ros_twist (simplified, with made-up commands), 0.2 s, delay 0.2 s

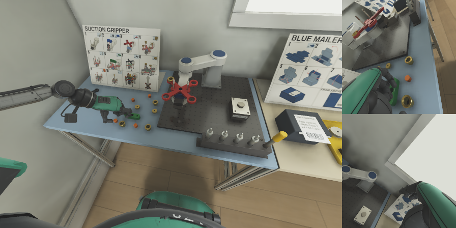R 478 -213 498, 0 -1 -100, 100 0 0, 96, tips 15 -12 123, 21 106 124, 4 106 125, -13 107 122, -28 104 102. L 402 307 32, 0 0 -100, -50 87 0, 33, tips 15 -14 109, 15 -80 110, 7 -44 74, -10 -41 66, -22 -39 59. Base. Head 11 45. Camera 138 16 482, 59 14 -80, 19 -98 -3

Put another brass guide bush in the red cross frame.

right_twist: {linear: {x: 0.000, y: 0.000, z: 0.000}, angular: {x: 0.00, y: 0.00, z: 0.00}}
right_gripper: {position: 0.096}
right_thumb: {thumb_x: 0.000, thumb_y: 0.000, thumb_z: 0.000}
right_index: {index_x: 0.000, index_y: 0.000, index_z: 0.000}
right_middle: {middle_x: 0.000, middle_y: 0.000, middle_z: 0.000}
right_ring: {ring_x: 0.000, ring_y: 0.000, ring_z: 0.000}
right_little: {little_x: 0.000, little_y: 0.000, little_z: 0.000}
left_twist: {linear: {x: -0.001, y: -0.001, z: -0.005}, angular: {x: 0.00, y: 0.00, z: 0.00}}
left_gripper: {position: 0.033}
left_thumb: {thumb_x: 0.000, thumb_y: 0.000, thumb_z: 0.000}
left_index: {index_x: 0.000, index_y: 0.000, index_z: 0.000}
left_middle: {middle_x: 0.000, middle_y: 0.000, middle_z: 0.000}
left_ring: {ring_x: 0.000, ring_y: 0.000, ring_z: 0.000}
left_little: {little_x: 0.000, little_y: 0.000, little_z: 0.000}
cmd_vel: {linear: {x: 0.000, y: 0.000}, angular: {z: 0.00}}
head: {pan: 0.00, tilt: 0.00}
